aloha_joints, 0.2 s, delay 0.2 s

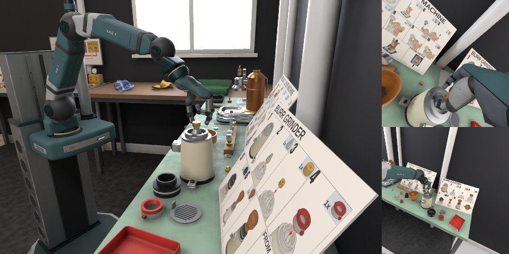R joints -12 21 87 35 0, 663 149 984, 0 -1 -100, 98 22 0, 20, tips 13 22 125, 15 69 126, 6 44 74. Torso joints 484. Base. Camera 1124 -458 1225, -60 73 -33, 78 63 -2
[-0.216, 0.375, 1.517, 0.605, -0.006, 0.21, 0.013, 0.022, 0.125, 0.015, 0.069, 0.126, 0.006, 0.044, 0.074, 0.484, 0.000, 0.000, 0.000]

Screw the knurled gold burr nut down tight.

[-0.148, 0.387, 1.501, 0.610, 0.003, 0.18, 0.015, 0.025, 0.125, 0.015, 0.068, 0.125, 0.006, 0.044, 0.073, 0.484, 0.000, 0.000, 0.002]
